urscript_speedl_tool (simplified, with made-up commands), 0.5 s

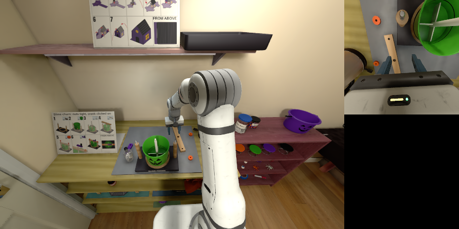R 13 562 534, 0 100 -1, -99 0 -16, 56. Base. Camera 728, 0 61 79, 100 0 0

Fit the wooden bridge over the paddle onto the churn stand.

speedl(in_tool([-0.053, -0.082, 0.162, -0.01, 0.00, -0.13]), a=5)
rq_move(125)
set_base([0.000, 0.000, 0.000])
